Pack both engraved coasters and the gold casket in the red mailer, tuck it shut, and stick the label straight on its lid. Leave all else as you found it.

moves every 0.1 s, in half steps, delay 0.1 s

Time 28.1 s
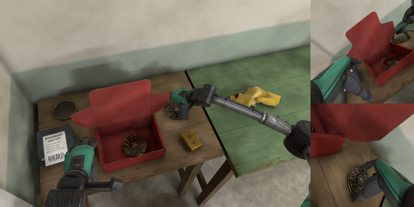C555 R532705391504600505426500567088t515495625i524598626m506598625r490541562l479540556e624658335 L462667317505597522518521404096t515512623i521394624m504394625r487393622l472396602e464667209

R500468500t500513501i499492501r500501498
R503452495t501514501i499491501m500493500r500501498l500501498
R520450467500496500500t501517501i499490501m500493500r500501498
R537454436500492502500t501518501i499489501m500492500r500501498
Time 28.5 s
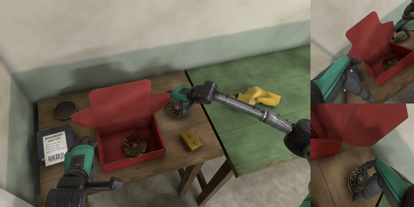C555 R532700391505600505426500567086t515496625i523597626m506597625r490542559l478541553e624657335 L462667317505597522518521404096t515512623i521394624m504394625r487393622l472396602e464667209

R539454415502488502500t500520501m500491500l500500499
R531450408501484504500
R502448408502478502500i499488501r500501498l500500499
R470448415500474502500
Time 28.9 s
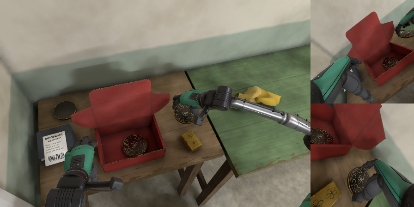C555 R540689374502600507420497560086t515496624i523597626m506597625r490543557l478541552e640650332 L462667317505597522518521404096t515512623i521394624m504394625r487393622l472396602e464667209

R436454428498474500500e459504518
R414462444498476498500
R401474456498480498500
R396482462497482497500
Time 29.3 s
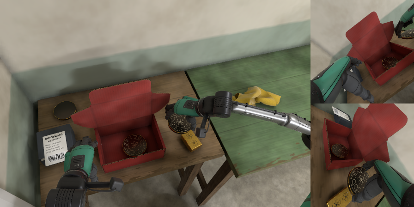C555 R527681360502600507411498545085t515496624i523596626m506597625r490543556l478541551e627653336 L462667317505597522518521404096t515512623i521394624m504394625r487393622l472396602e464667209

R395488466498486498500
R394490468498488498500
R398496471500490500500
R405498475500490500500
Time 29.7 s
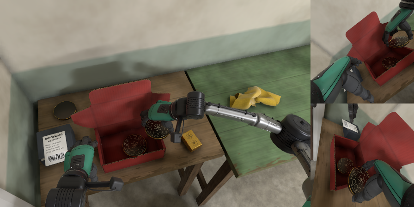C555 R505679353503600506407501536085t515496624i523596626m506597625r490543556l478541551e605655338 L462667317505597522518521404096t515512623i521394624m504394625r487393622l472396602e464667209

R419502478
R436502482502496500500
R465500490502498502500
hold
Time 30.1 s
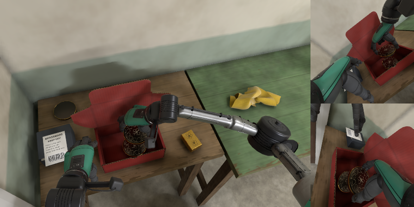C555 R489679349504600506405501532085t515496624i523596626m506597625r490543556l478541551e592655336 L462667317505597522518521404096t515512623i521394624m504394625r487393622l472396602e464667209

R500498500
hold
R500504498
R502528500e510506500
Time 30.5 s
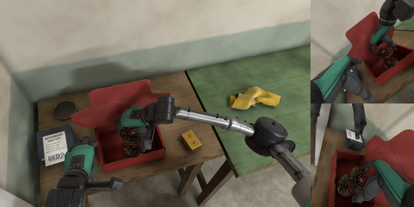C555 R489679349503600506405501532085t515496624i523596626m506597625r490543556l478541551e592655335 L462667317505597522518521404096t515512623i521394624m504394625r487393622l472396602e464667209

R502554500e513516497
R504566501e513524495
R502564498e510524492
R502558498
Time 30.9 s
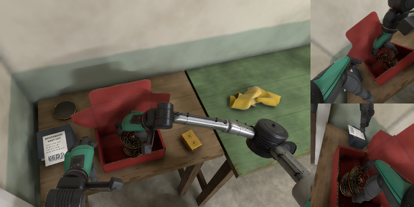C555 R489690349503600506405501532085t515496624i523596626m506597625r490543556l478541551e594660335 L462667317505597522518521404096t515512623i521394624m504394625r487393622l472396602e464667209

R500548498
R500542498t502520502m500491500
R500532498
R500516500
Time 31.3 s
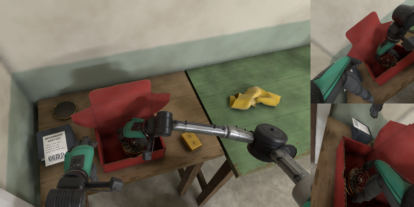C555 R489699349503600506405501532085t515496624i523596626m506597625r490543556l478541551e595662333 L462667317505597522518521404096t515512623i521394624m504394625r487393622l472396602e464667209

R500504500
hold
hold
Rt500515501i499491501m500494500
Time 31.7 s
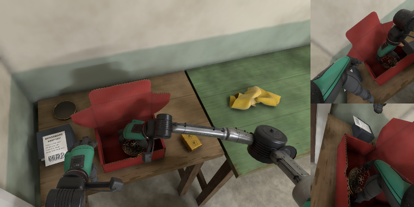C555 R489701349502600506405500532086t516496624i523596626m506596625r490543556l478541551e595663333 L462667317505597522518521404096t515512623i521394624m504394625r487393622l472396602e464667209

R502500500t500505501i500497501m500498500
R502498500t500499500i500501500m500501500
R502496500500500500500t500499500i500501500m500501500
R500494500t500498500i500502500m500502500
R500490500t500498500i500502500m500502500
R500480498t500495499i500503500m500507500r500499501l500499501
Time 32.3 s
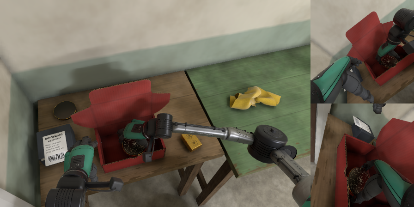C555 R489701349502600506405500532092t515492624i524599626m506599625r490543556l478541551e595663333 L462667317505597522518521404096t515512623i521394624m504394625r487393622l472396602e464667209

R500466498i500505499m500508500r500500503l500499504
R500444500i500505499m500506500r500499504l500499503
R504428501500504500500t500502501i500501500m500499500r500497505l501498504
R532424505500514500500r500498506l501499504
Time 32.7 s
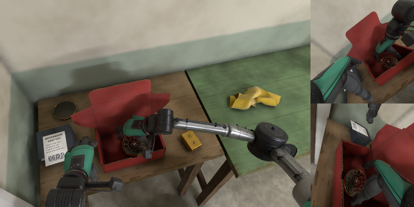C555 R489693349502600506405500532096t516488623i524605625m506606625r490542559l478540554e595661334 L462667317505597522518521404096t515512623i521394624m504394625r487393622l472396602e464667209

R563430510498528502500l501499504
R591444514498536502500e568478515
R601462514498538502500r500500502l500500502e579482511
R608482514498538502500e589488505
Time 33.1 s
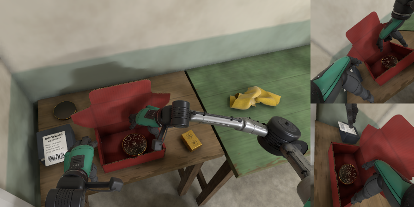C555 R503680351502600505413499550096t516491624i524603625m506603625r490541565l479539559e603657337 L462667317505597522518521404096t515512623i521394624m504394625r487393622l472396602e464667209

R610504512496538499500e593494496
R610520512496538501500e597492489
R607534509496538501500e598488481
R601544508496536501500
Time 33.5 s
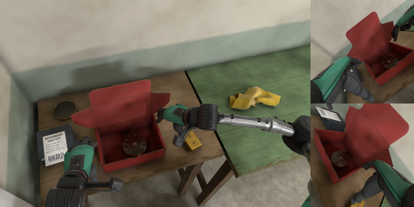C555 R525681353501600503429499571096t515491624i524603625m506603625r490541566l478539560e622655337 L462667317505597522518521404096t515512623i521394624m504394625r487393622l472396602e464667209

R590546510498534502500
R574544508498528502500
R558536507498522502500
R532522503498514500500
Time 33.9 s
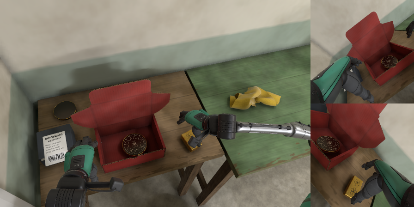C555 R543691355499600500448499585096t515491624i524603625m506603625r490541566l478539560e642650331 L462667317505597522518521404096t515512623i521394624m504394625r487393622l472396602e464667209

R512508501
hold
hold
R500520498500498500500
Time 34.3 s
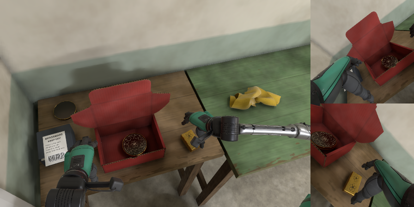C555 R544692355500600500450500587096t515491624i524603625m506603625r490541566l478539560e642650331 L462667317505597522518521404096t515512623i521394624m504394625r487393622l472396602e464667209

R501538496
R501548496500498500500
R501540496t500503500i500498500m500498500
R501530496500498500500t500509500i500493500m500492500
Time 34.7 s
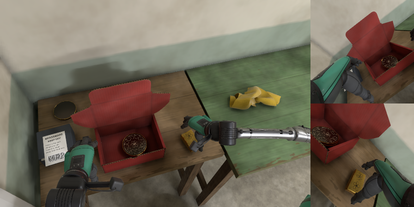C555 R544700355500600500449500586095t516492624i524602625m506603625r490541566l478539560e643652330 L462667317505597522518521404096t515512623i521394624m504394625r487393622l472396602e464667209

R501522496t499512500i500489500m500488500
R500512500t499511500i500489500m500488500
R500506500t500505500i500489500m500489500
R500502500t500501500i500496500m500495500
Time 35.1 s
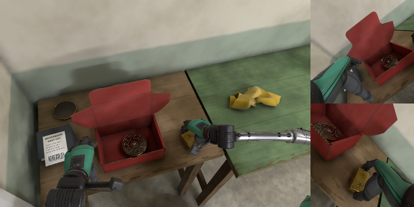C555 R544703355500600500449500586072t515503624i524590626m506590625r490541566l478539560e643653329 L462667317505597522518521404096t515512623i521394624m504394625r487393622l472396602e464667209

R500504498t500507500i500499500m500499500
Rt500517500i500498500m500497499r500500498l501501498
Rt501525499i500493500m500493499r500500497
Ri499491501m500491499l501500497
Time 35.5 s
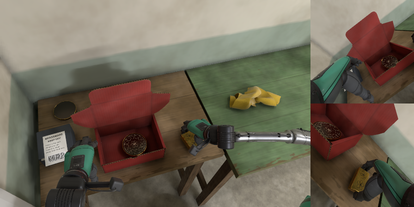C555 R544703354500600500449500586071t515505624i524590625m506590625r490541565l479539559e643653329 L462667317505597522518521404096t515512623i521394624m504394625r487393622l472396602e464667209

R500500502i499489500m500488499r500500497l501500497
R500498502r500500497 L495500503
R500492502l500500498 L472502516498500498500
R500482500t502522498r500500497l500500498 L443506534499500496500
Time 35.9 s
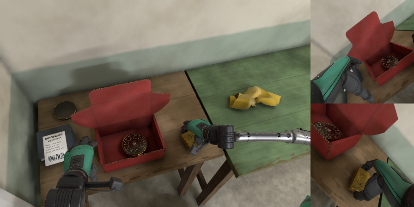C555 R544703354500600500449500586070t515505624i524590625m506590625r490540561l479540555e643653329 L460667318506597522518520404096t515512623i521394624m504394625r487393622l472396602e464667210

R500466500 L422508546497498495500
R494452499502498500500m500489499r500501497l500501498 L413512550497498495500
R468440497500494500500 L412514554497498495500
R440434493500488502500 L415518559499500494500
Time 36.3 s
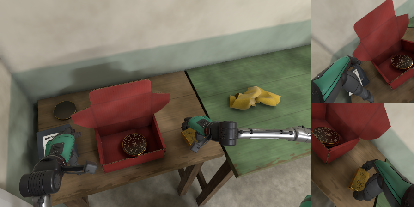C555 R544696354500600500448500585070t516505624i524590625m506590625r491541558l479540553e643652330 L445669326509598520519518403096t515512623i521394624m504394625r487393622l472396602e465663218

R420432492497480503500t501522499r499501498l500501498e430514528 L430520564503500497500
R411434493497476505500 L450522569507500497500
R406442491499470506500 L473518566506500499500
R402452489501466504500 L489514557506500501500
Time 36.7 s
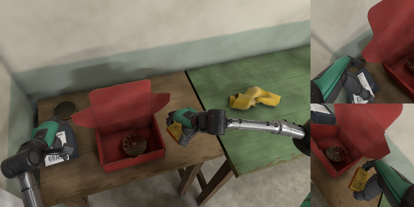C555 R527683353498600498436500577070t516505624i524590625m506590625r490542556l478541551e630654335 L433674339514597521519518404096t515512623i521394624m504394625r487393622l472396602e468653233

R398468488502464500500 L498508534
R394482487502466498500
R394494487503470497500
R400500488503476497500
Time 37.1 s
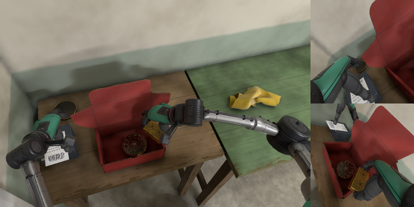C555 R503677350499600499418500557070t516505625i524590625m506590625r490542556l478541551e605656337 L432675345513596523519520404096t515512623i521394624m504394625r487393622l472396602e473647241

R416502490502482498500 L500500500500500500500
R436502494502488500500
R464502498
hold
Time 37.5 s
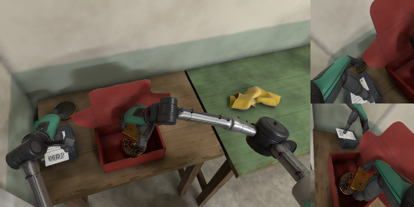C555 R490678348501600499413501549070t516505625i524590625m506590625r490542556l478541551e593656336 L432675346513596523519520404096t515512623i521394624m504394625r487393622l472396602e473647241

R500500500
Rt500522498r500501500
hold
R500498500502500500500 L500498498
R500512500
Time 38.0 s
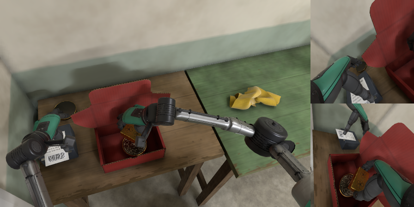C555 R489678348500600500413500549070t515505624i524590625m506590625r490542556l478541551e592656335 L432675346513596523519520404096t515512623i521394624m504394625r487393622l472396602e473647241

R502534498e510508500
R502554498
R502556500
R502552500
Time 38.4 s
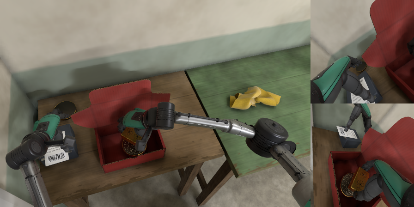C555 R489685348500600501413500549070t515505624i524590625m506590625r490543556l478541551e594659335 L432675345513596523519520404096t515512623i521394624m504394625r487393622l472396602e473647241

R502546500
R500538500500500502500
R500530500
R502528500
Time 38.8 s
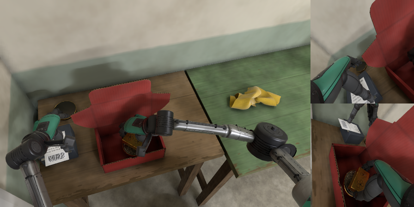C555 R490694348500600500413500549070t515505624i524590625m506590625r490543556l478541551e595662334 L432675345513596523519520404096t515512623i521394624m504394625r487393622l472396602e473647241

R502528500
R502524498
hold
hold
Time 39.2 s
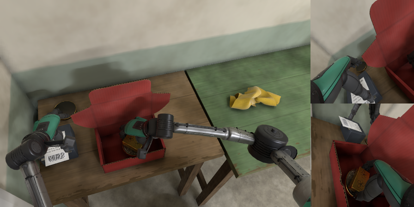C555 R490698348498600501413498549070t514505624i523590625m507590625r490543556l478541551e595663333 L432675345513596523519521404096t515512623i521394624m504394625r487393622l472396602e473647241

hold
R502512500
R502514500 L508498500
R502516500 L525498499
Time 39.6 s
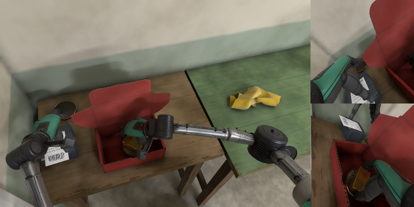C555 R489698348498600501413498549070t514505624i523590625m507590625r490543556l478541551e595664333 L432675345513596523519520404096t515512623i521394624m504394625r487393622l472396602e472648241

R502520500 L533498499
R502520500 L531496501
R502520500t502523499 L525498487
L526500465500500500500
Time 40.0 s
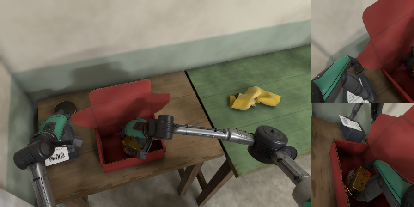C555 R489699349498600501413498549070t514505624i523590625m507589625r490543556l478541551e596664333 L438674345512596523519521404096t515512623i520394624m504394625r487393622l472396602e471654237

L534500448
L539500443i502500500
L544498448e482534441
L552498458i502500500
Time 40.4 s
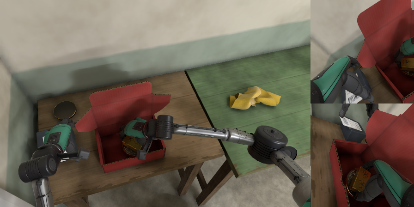C555 R489699349498600501413498549070t514504624i523589625m507589625r490543556l478541551e596664333 L445674334512596524520521404096t515512623i520394624m504394625r487393622l472396602e467663224

L560500470
L565500484i502500500
L567500501500498498500
Rt503523499m499491500 L572500516501492494500
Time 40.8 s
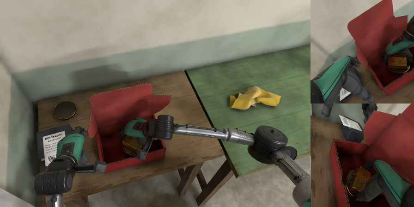C555 R489699349498600501413498549070t514504624i523589625m507589625r490543556l478541551e596664333 L457674329512596524520521404096t515512623i521394624m504394625r487393622l472396602e468668218

L569500532500486492500
L563502547500484492500
L551502558502484492500
L535502563502486492500
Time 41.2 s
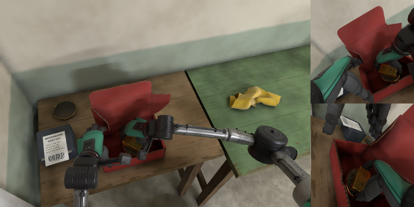C555 R489699349498600501413498549070t515504624i523589625m506589625r490543556l478541551e596664333 L470674336514596526531520407096t515512623i521395624m504394625r487393622l472396602e472670225

L520502560501488494500
L505502552
L497502540
L495500523i501500500
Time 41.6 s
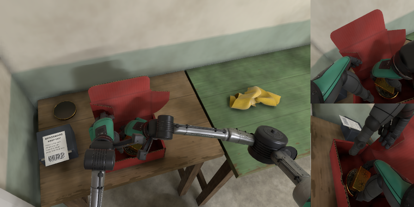C555 R489699349498600501413498549070t515504624i523589625m506589625r490543556l478541551e596664333 L474674346516595527538520409096t515512623i522395624m504394625r487393622l472396602e476668233

L497502512i500501500
Li500501500
L497500485500504502500i500502500
L497496448499514506500i499500500
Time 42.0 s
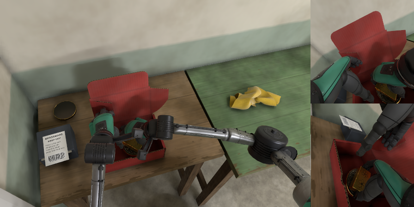C555 R489699349498600501413498549070t515505624i523589625m506589625r490543556l478541551e596664333 L474674348516595528537520409096t515512623i522397625m504394625r487393622l472396602e476667234

L494492415498522510500i499500501
L494492396495526511500
L496494415496520509500i500498500
L500498455497512505500i500497499
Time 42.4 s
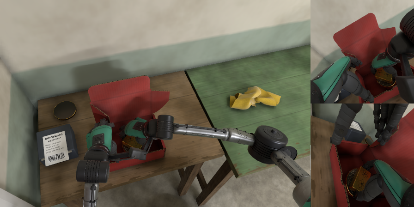C555 R489699349498600501413498549070t515505624i523589625m506589625r490543556l478541551e596664333 L473672334513596525525521405096t515512623i521397625m504394625r487393622l472396602e471670223

Li500497499
hold
hold
hold
